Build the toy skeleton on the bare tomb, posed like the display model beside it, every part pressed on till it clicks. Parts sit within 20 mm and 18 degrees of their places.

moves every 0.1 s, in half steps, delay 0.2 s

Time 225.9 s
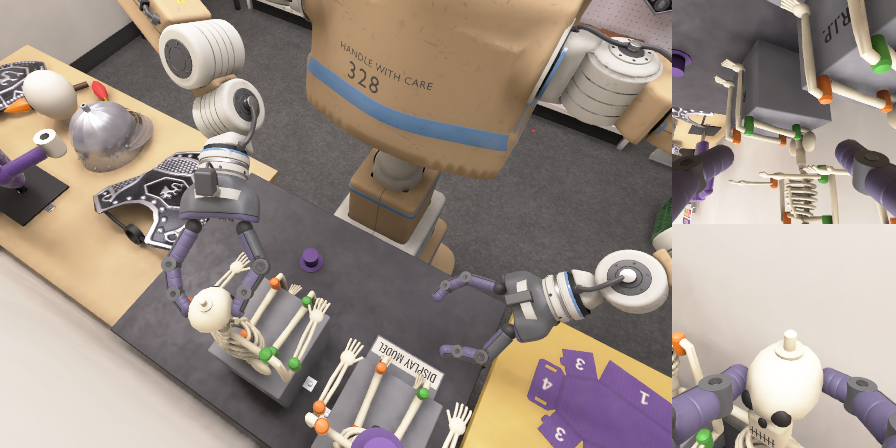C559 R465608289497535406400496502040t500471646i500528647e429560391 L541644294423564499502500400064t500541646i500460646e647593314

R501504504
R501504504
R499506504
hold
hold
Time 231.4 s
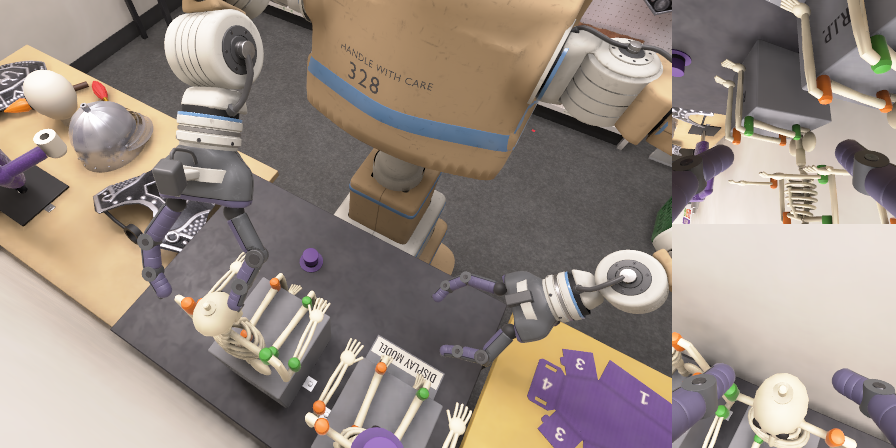C559 R465596288487567427401500517061t500461646i500539646e447547388 L541644294423564499502500400064t500541646i500460646e647593314

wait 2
R501500504t500505500i500495500
R499500504
R499500504t500505500
R499500504t500505500i500495500
R499500504t500505500i500495500
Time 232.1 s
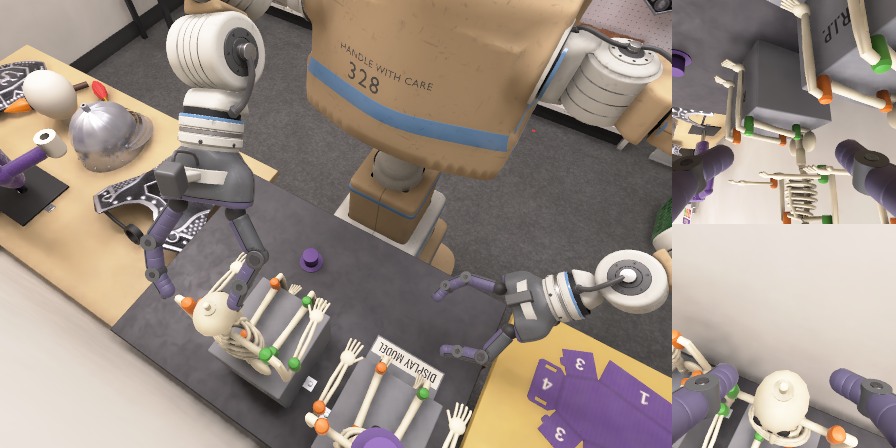C559 R465597288487567427401500517055t500464646i500536646e448547388 L541644294423564499502500400064t500541646i500460646e647593314

R499500504t500505500i500495500
R499500504t500505500i500495500
R499500504t500505500i500495500
R499500504t500505500i500495500
R499500504t500505500i500495500
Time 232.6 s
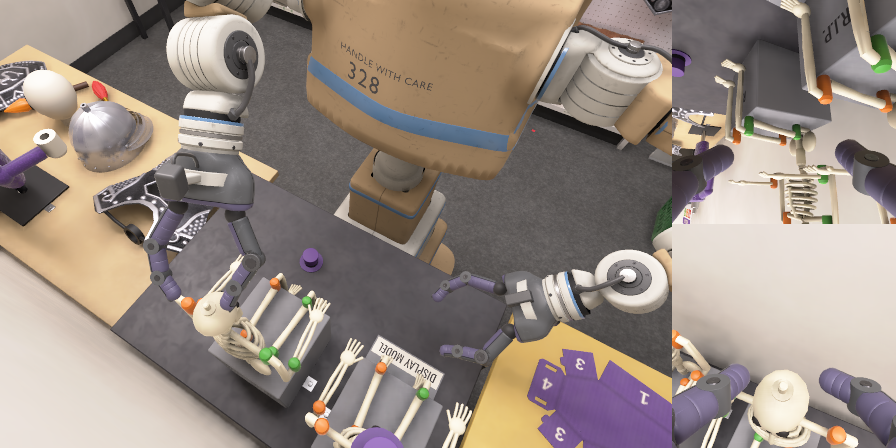C559 R465598288487567427401500517042t500471646i500530646e448547387 L541644294423564499502500400064t500541646i500460646e647593314

R499500504t500505500i500496500
R499500504t500505500i500496500
R499500504t500505500i500496500
R499500504t500505500i500496500
R499500504t500505500i500496500
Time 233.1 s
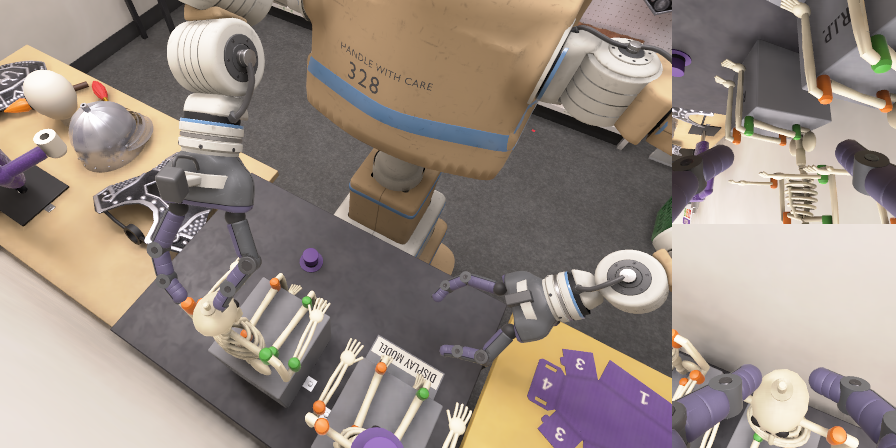C559 R465598288487567427401500517028t500478646i500523646e447547387 L541644294423564499502500400064t500541646i500460646e647593314

R499500504t500505500i500496500
R499500504t500505500i500496500
R499500504t500505500i500496500
R499500504t500505500i500496500
R499500504t500505500i500496500
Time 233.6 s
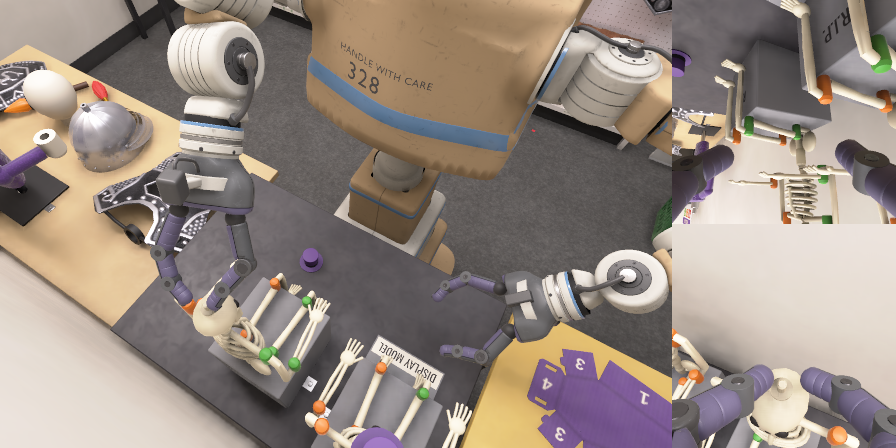C559 R465599288487567427401500517015t500486646i500518646e447548387 L541644294423564499502500400064t500541646i500460646e647593314

R499500504t500505500i500496500
R499502504t500503500i500500501
R501506504t500510495i500486494
R501508504t500502500i500496500
R499510504i500496501
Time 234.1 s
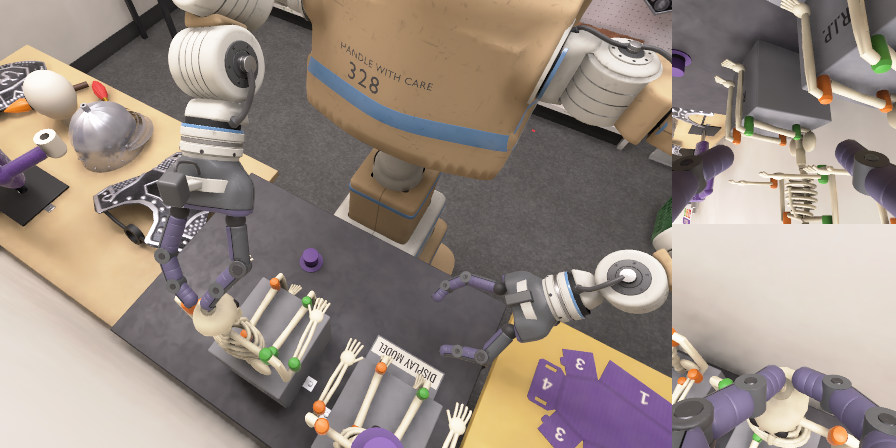C559 R465600288487567427401500517003t500493646i500513647e447548387 L541644294423564499502500400064t500541646i500460646e647593314

R497512503i500501502
R497518503t500503498i500495497
R497522503
R497526503i500494497
R497528503
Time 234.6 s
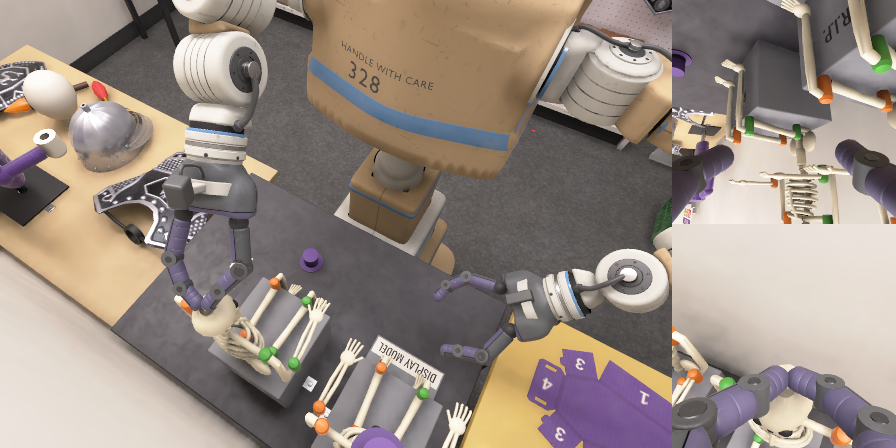C559 R465601288487566426401500517000t500495646i500509646e446549386 L541644295423564499502500400064t500541646i500460646e647593314

R497526503
hold
hold
R497490501t500507497i500491497
R497464503502500501500t500508497i500490497
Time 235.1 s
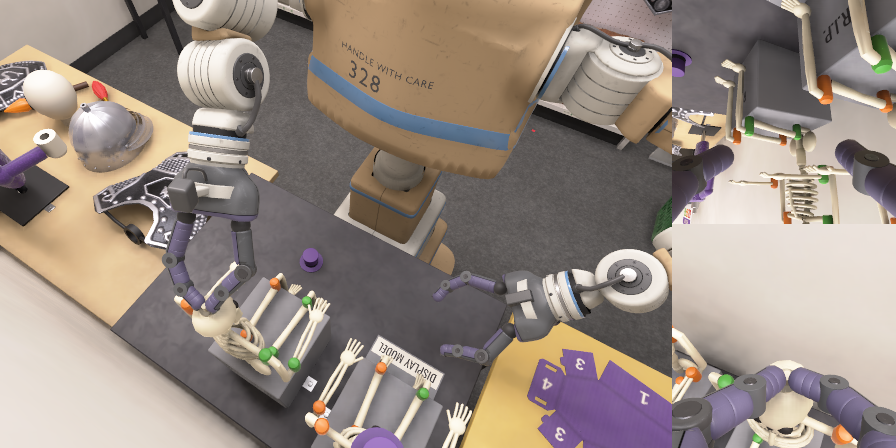C559 R465603288487566426401500517001t500493645i500510645e446550386 L541644295423564499502500400064t500541646i500460646e646593313

R497460501t500509496i500488495
R499474502501500498500t500504499i500495499
Rt500505498i500494497
Rt500500501i500498501
R499496504500500500500i500498501
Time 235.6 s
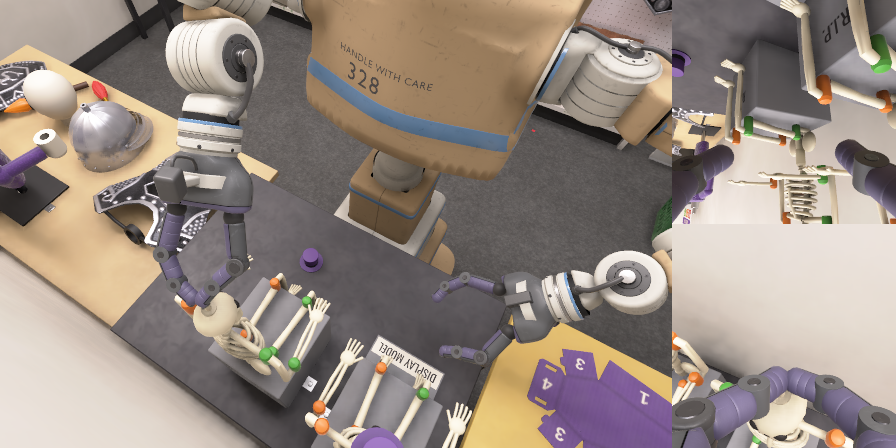C559 R464597287487567427401500517000t500495645i500508645e448547387 L541644294423564499502500400064t500541646i500460646e647593314

hold
Ri500496499
Rt500504498i500495497
Rt500505498i500495498
hold
R499496504 L499500504t500496500i500503500
R499480504t500499499i500499499 L490522505503496490500i500505500
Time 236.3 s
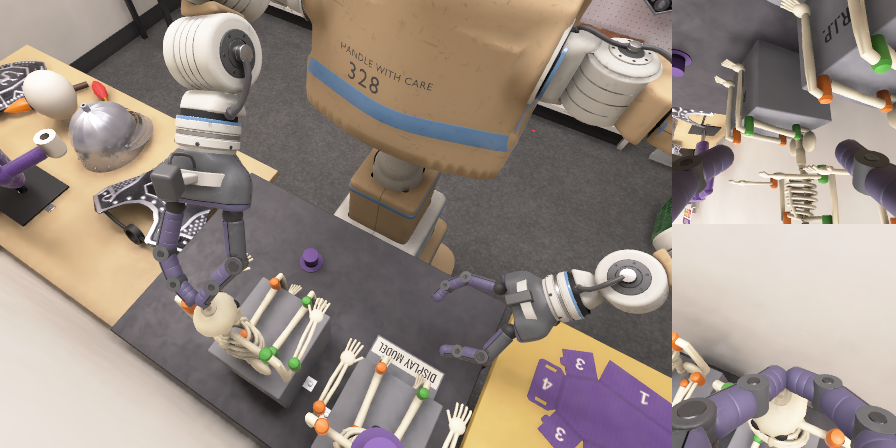C559 R465597288487567427401500517000t500495646i500508646e448547387 L541644294423564499502500400064t500541646i500460646e647593314

R498464506499502496500t500490500i500507500 L481550506508492482500i500503500
R487478513501508484500t500484500i500513500 L473572512511488474500t500496500i500506500
R474500521504516470500t500485500i500513500 L469584519510486470500t500499500i500500501
R465518529503524457500 L462594527507486466500
R464530534504528449500i500505500 L457596536504486468500t500501500i500498500e384518443
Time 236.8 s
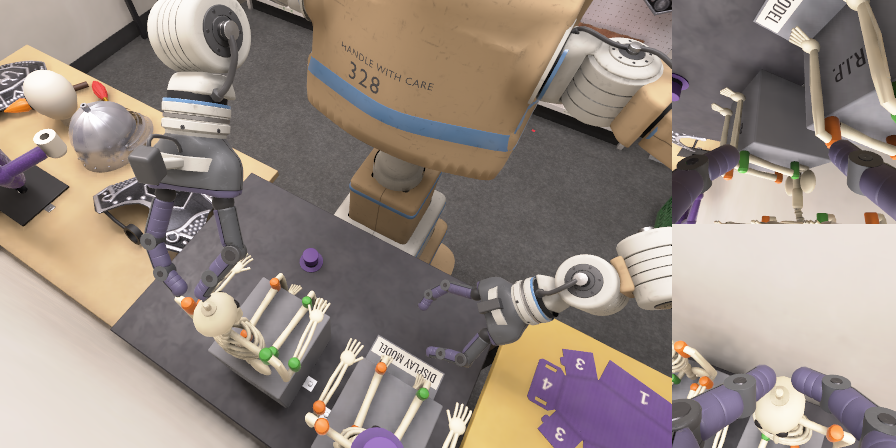C559 R463593289490568428403508521015t500484646i500515646e447546389 L537657296433575498509506401055t500536646i500465646e639594307

R462534538507530447500 L453590548499486470500i500499500e370524454
R463536543507532446500 L449584559495486475500e361536468
R464536545507532446500 L444572570493490483500e363542483
R466538546510532444500 L439560579490492491500
R466542548510534444500 L434544586490494497500
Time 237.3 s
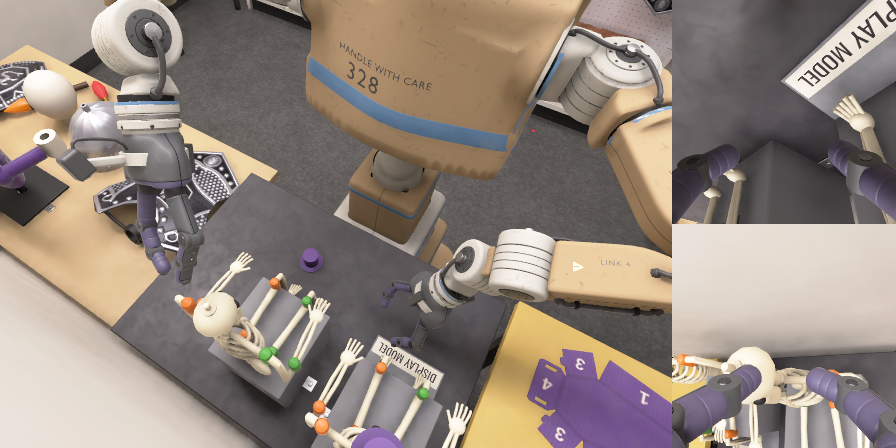C559 R453602298505573432427549548028t500478646i500522646e430554395 L524683307456589492523503403056t500536646i500464647e607601294

R465542550511536447500 L432528592492496504500
R468544553513536447500 L432516598493496508500
R472544554512536449500 L436504595496498513500
R475546557512536449500 L441494592497498516500e408524550
R477546558512536449500 L448486584499498516500
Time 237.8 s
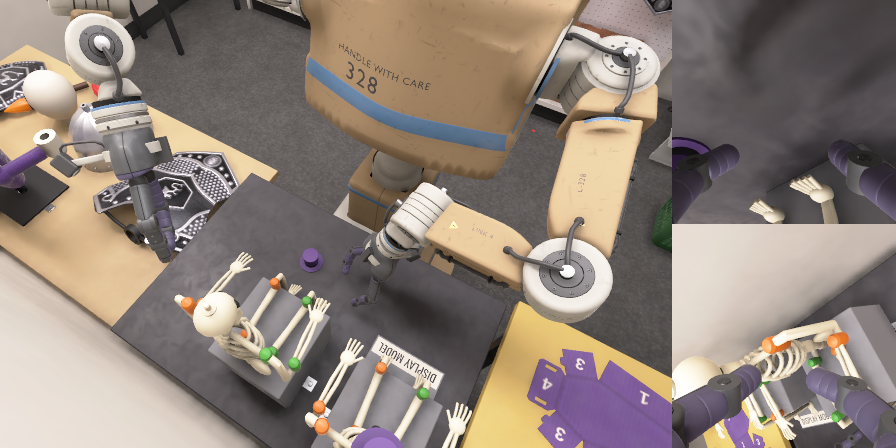C559 R444614311520573435479569570028t500478646i500522646e413568407 L506693331455588484527496404056t500536646i500463647e571613299

R480546561514538450500 L458480572501500515500
R484546562516538451500 L466480558502500513500
R487548567518538451500 L482486536501500509500
R490546570518540451500
R493546573517540453500
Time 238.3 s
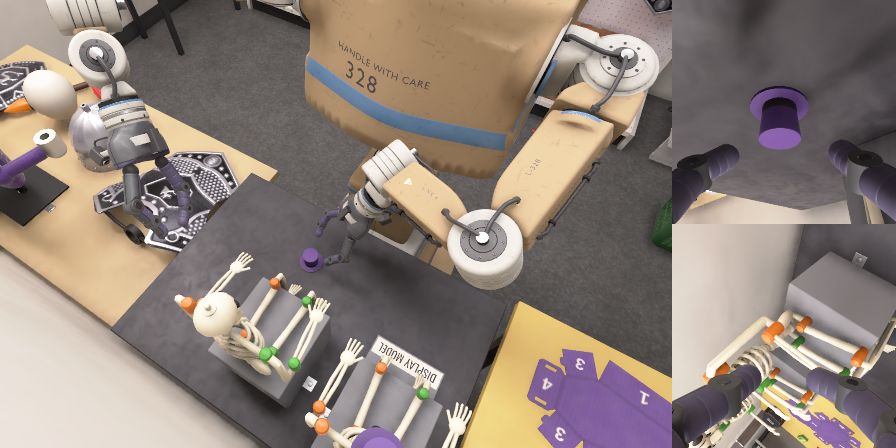C559 R438628328531569434537555575028t500478646i500522646e403583425 L493689351444581484528500404056t500536646i500463647e552618312

R495544574517540453500 L504498501
R500540571517538455500
R503534568517536461500
R506528561515532467500
R507522549513526473500
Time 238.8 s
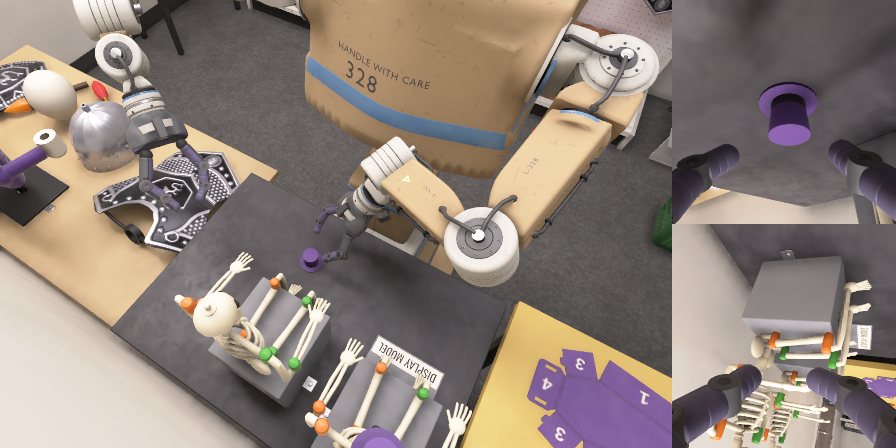C559 R436640348535565432579518558028t500478646i500522646e402593447 L493689351443581484528500404056t500536646i500463647e551619313

R505512529507514483500
R503500509
hold
R503496499500500500500
hold
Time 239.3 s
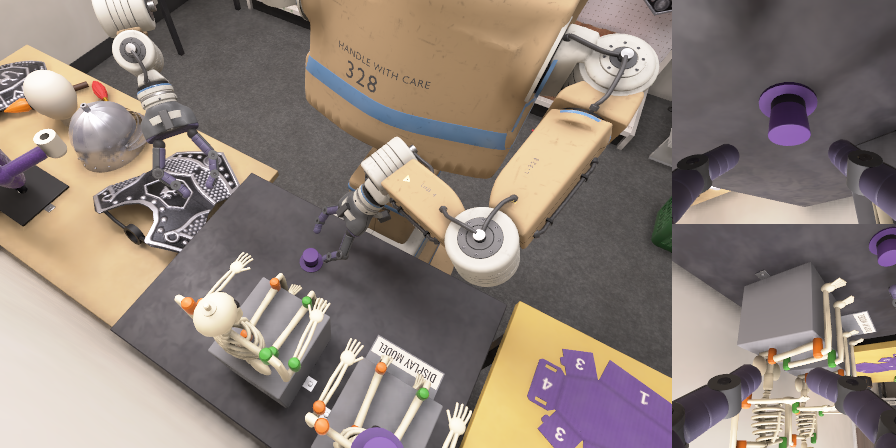C559 R437644356535564432589500545028t500478646i500522646e405594459 L493689351443581484528500404056t500536646i500463647e551619313

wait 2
R504498501 L504496501
R506498500 L506496500
hold
R504496499
hold
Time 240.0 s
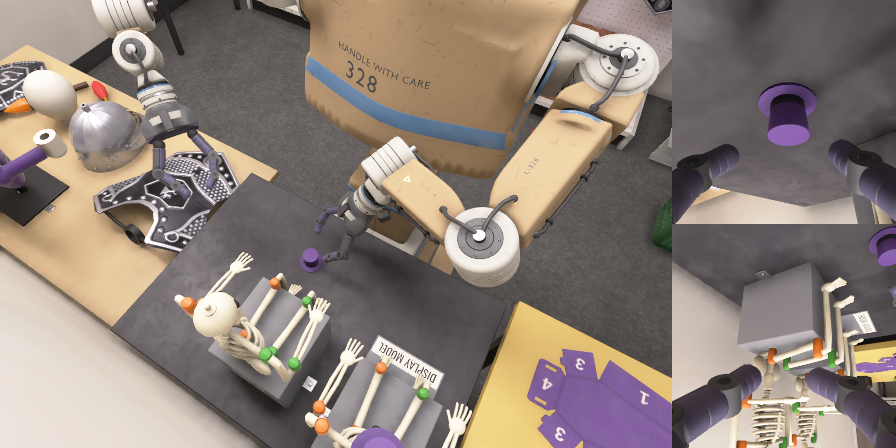C559 R437644356535564431589500545028t500478646i500522646e405594459 L493689351443581484528500404056t500536646i500463647e551619313

hold
L491518495t500495500i500505500
L480538489e515510494
L478540489i500505500
L479532493t500495500i500505500
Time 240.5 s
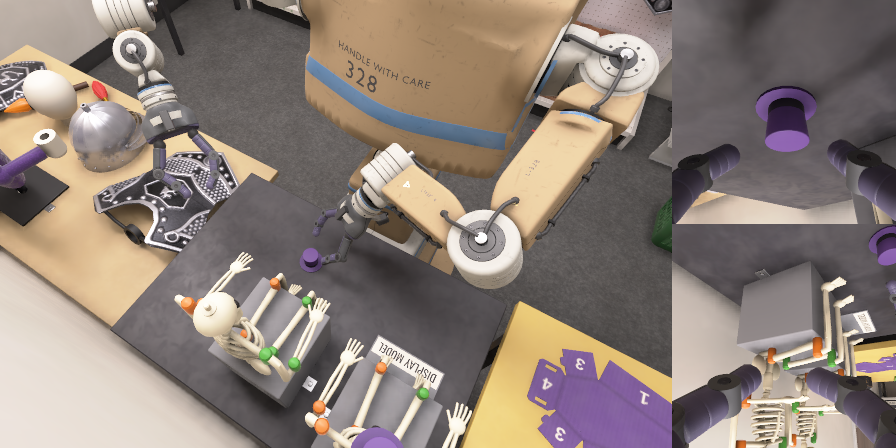C559 R437644356535564431589500545028t500478646i500522646e405594459 L491692350444581483528500404053t500534646i500465647e552620313

L482524496t500495500i500505500
L489516496i500505500
L496506499t500495500i500505500
L500500500t500496500i500505500
Lt500496500i500505500
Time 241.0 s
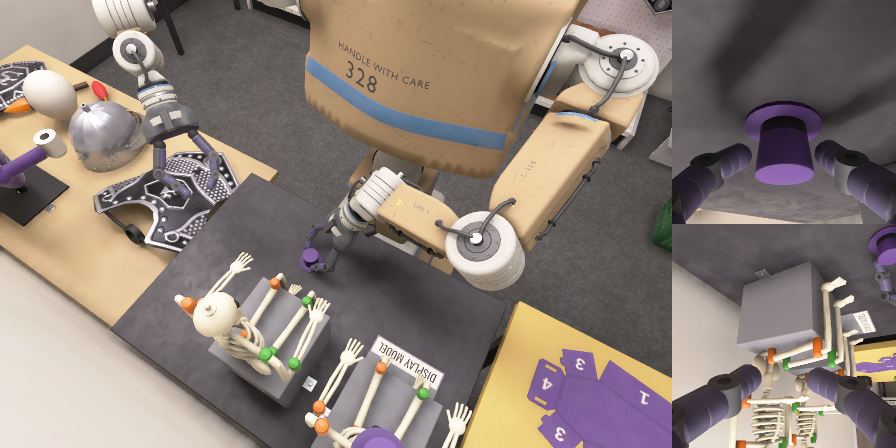C559 R437644356535564431589500545028t500478646i500522646e405594459 L486700348444581483528500404039t500527646i500472647e553622313

Lt500496500i500505500
Lt500496500i500506500
Lt500498499i500505498
L504494501t500494498i500511496
L504482501t500490496i500517494
L502464501t500489497i500515495
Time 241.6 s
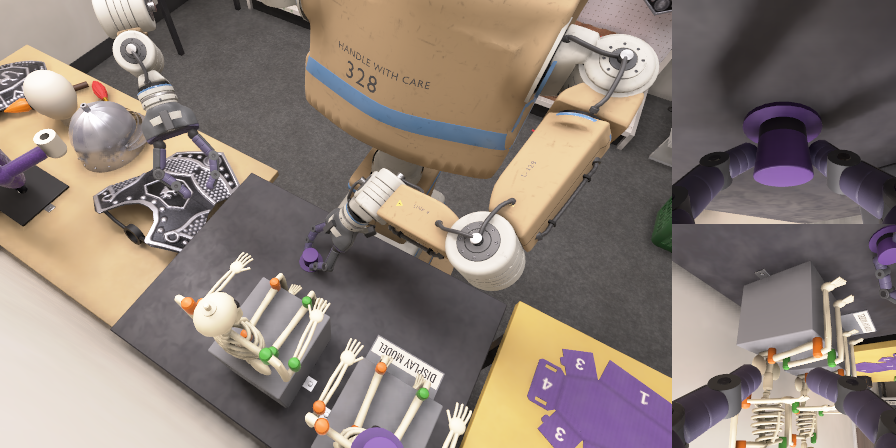C559 R437644356535564432589500545028t500478646i500522646e405594459 L486700348443581484528500404030t500524646i500477647e553622313

L496446505501502503500t500488496i500515495
L490430511504502508500e489470496
L483414520505504510500
L478400522507508511500
L481388513505512504500e480424491
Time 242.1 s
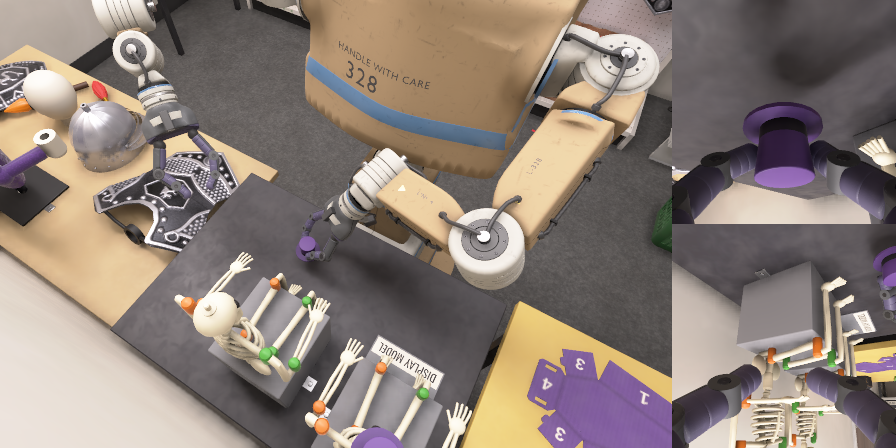C559 R437644356535564432589500545028t500478646i500522646e405594459 L484687350440579486527503404028t500523646i500478646e552618312

L485386499500514494500e473378498
L494396479492510479500e472342510
L505412459488504467500e484336522
L508422448491498461500e498356531
L508428442496494461500e503392535
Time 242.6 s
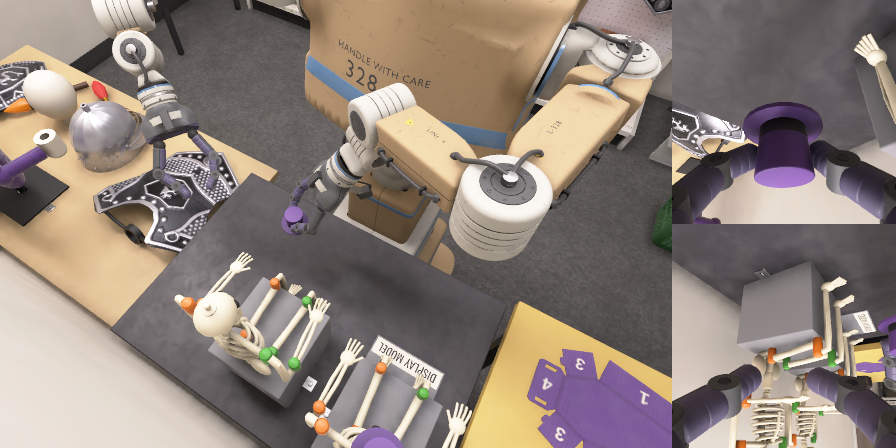C559 R437644356535564431589500545028t500478646i500522646e405594459 L480659349445583491517501402028t500523646i500478646e546591311

L502422442504492463500e508414532
L493416445512492470500e506432533
L481408450519496481500e506442533
L468398450523500493500e504450533
L465400447520506504500
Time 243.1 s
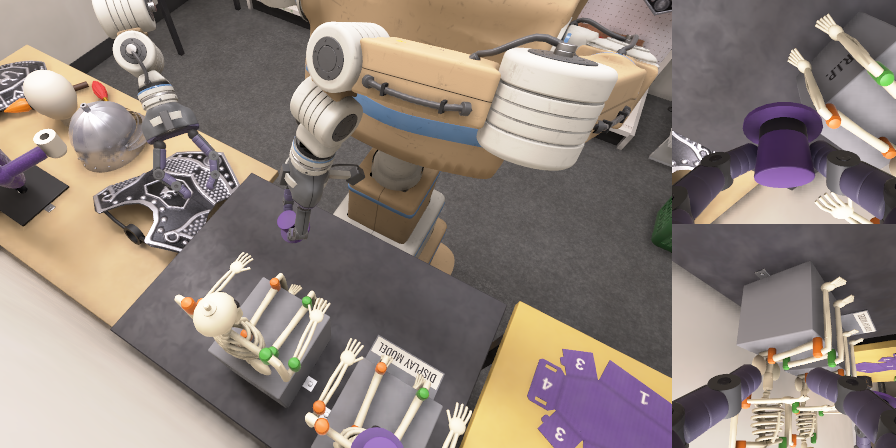C559 R437644356535564432589500545028t500478646i500522646e405594459 L480638334474596492522498403028t500523646i500478646e547562319

L462400441517510514500
L466404436512512521500
L472410432507514523500
L479414424500516527500
L484420419493518529500
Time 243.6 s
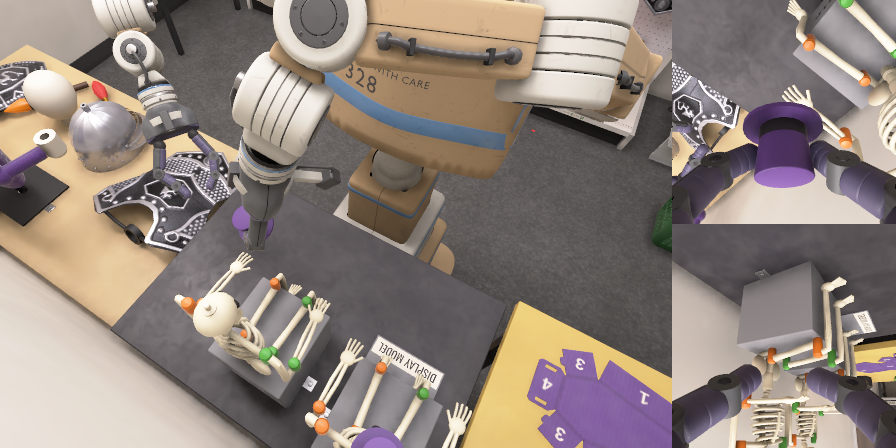C559 R437644356535564431589500545028t500478646i500522646e405594459 L470611318466593510513516402028t500523646i500478646e549552325

L492430415489516528500
L498442415486514525500
L504458423483512520500
L508474435484510516500
L508494456488506511500
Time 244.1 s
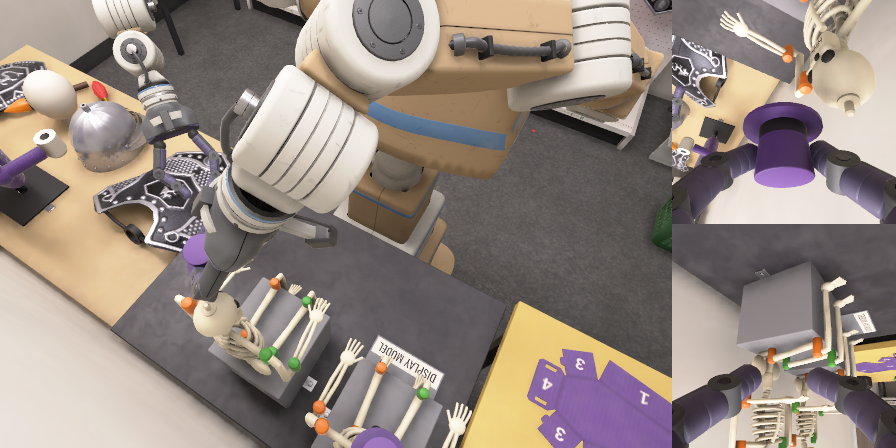C559 R437644356535564432589500545028t500478646i500522646e405594459 L465592295447584510494508400028t500523646i500478646e549552325

L506512477494502506500
L505512491497500503500
hold
hold
hold
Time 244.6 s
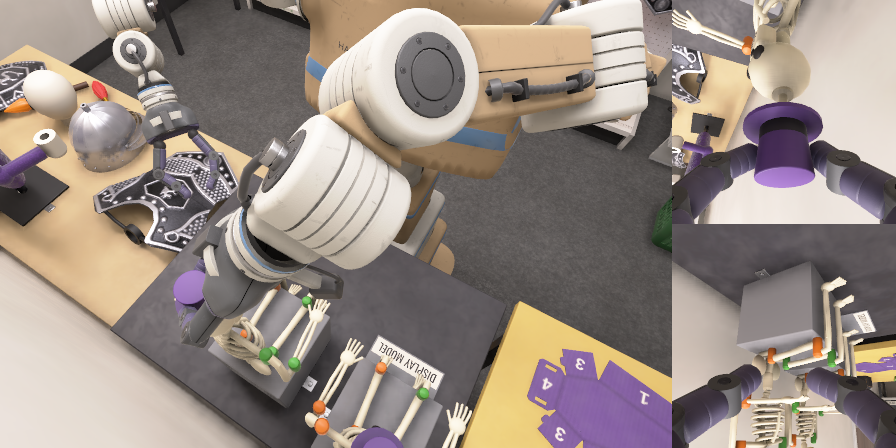C559 R437644356535564432589500545028t500478646i500522646e405594459 L466592286441581506490500401028t500523646i500478646e552554321

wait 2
L508500502
hold
L507500504
hold
L506498502
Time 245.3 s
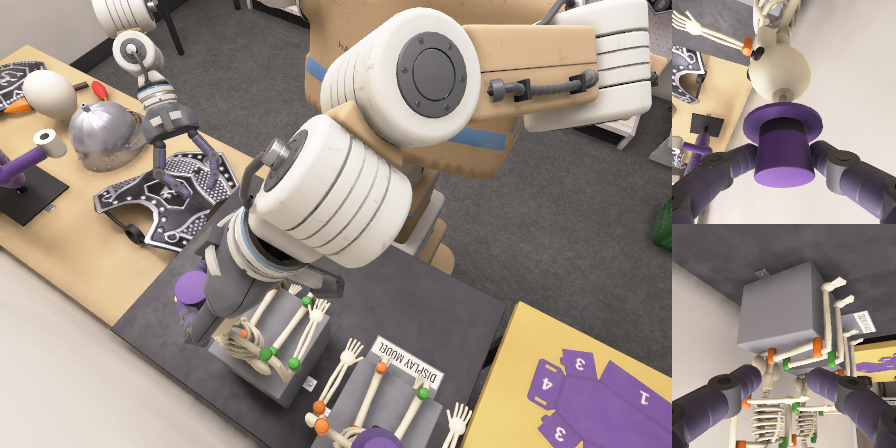C559 R437644356535564432589500545028t500478646i500522646e405594459 L466592286441581506490500400028t500523646i500478646e552553321

hold
L504502501
L501510503498500499500
L501514503
L504514501
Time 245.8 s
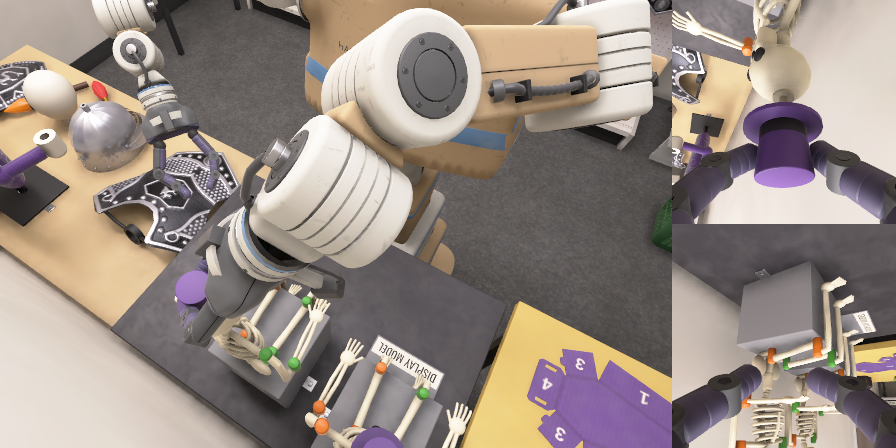C559 R437644356535564431589500545028t500478646i500522646e405594459 L466593286441581506490500400028t500523646i500478646e552553321

L506508502
hold
hold
hold
L504500501
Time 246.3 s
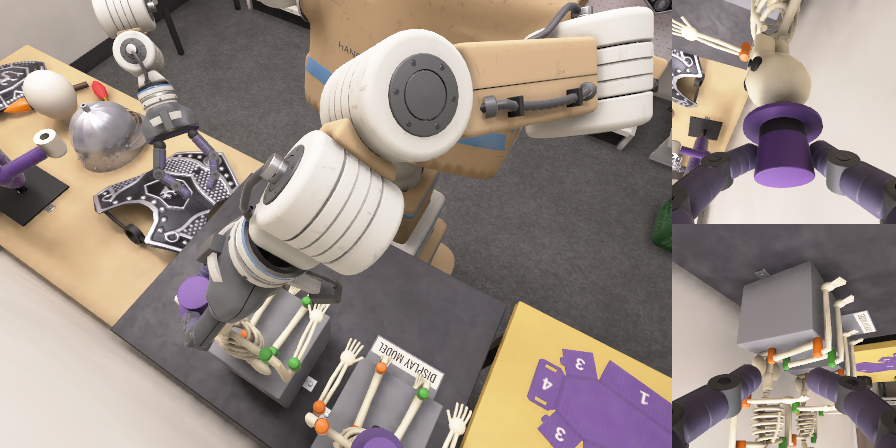C559 R437644356535564432589500545028t500478646i500522646e405594459 L465596286442581505490499400028t500523646i500478646e553554320

L504504501
L505506504
L505504504
L506504502
L506506502
L506506502
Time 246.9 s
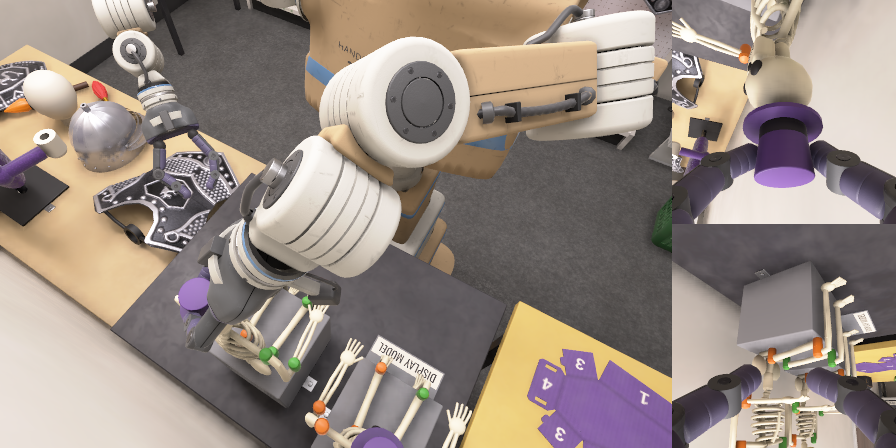C559 R437644356535564432589500545028t500478646i500522646e405594459 L465597286442581505490499400028t500523646i500478646e553554319

L506506502
hold
hold
hold
Lt500494498i500508498
